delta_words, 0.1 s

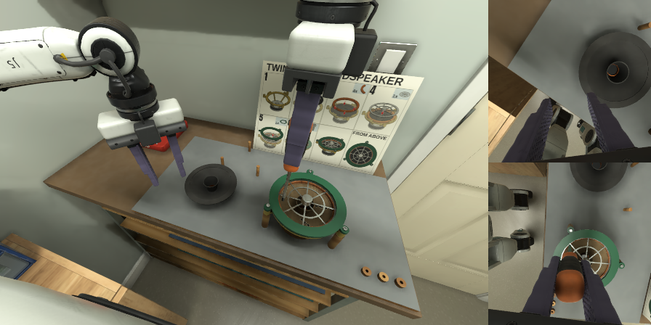R 81 194 223, 0 100 0, 38 0 93, 29. L -176 327 287, 0 100 0, 90 0 44, 51. Base. Head 15 45. Camera 476, 0 71 71, 100 0 0

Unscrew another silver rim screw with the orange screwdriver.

R right 30 up 1 near 9 cw 26 close 10 L right 0 B500500500
